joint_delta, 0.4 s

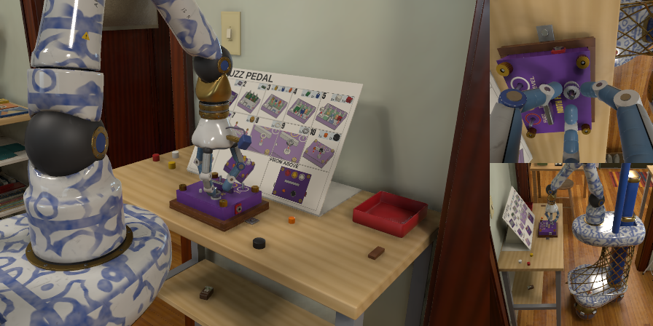R joints -28 12 -31 134 11 36 -153, 372 -5 71, 0 0 -100, -78 63 0, 27, tips 0 -22 146, 18 11 146, -19 10 146. Torso joints 532. Base. Camera -272 -591 432, 74 58 -34, 62 -78 0

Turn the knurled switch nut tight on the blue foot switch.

R542514543507503476337500t500501500i500500500m500500500 B500500500
